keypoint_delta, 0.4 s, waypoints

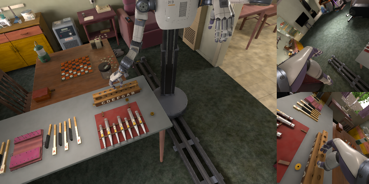R -245 875 867, 0 100 0, -99 0 -16, 36, tips 15 21 125, 24 72 126, 6 72 125, -10 40 66, -22 39 60. L 308 400 696, 0 100 0, -1 0 100, 96, tips 15 12 123, 21 -106 124, 4 -106 125, -13 -107 122, -28 -104 102. Base. Camera 1816, -7 74 67, 100 10 0

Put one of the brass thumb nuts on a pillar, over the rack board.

R593526434494499526505499473t500499500i500500500m500500500r500500500l500500500 L500500500 B500500500
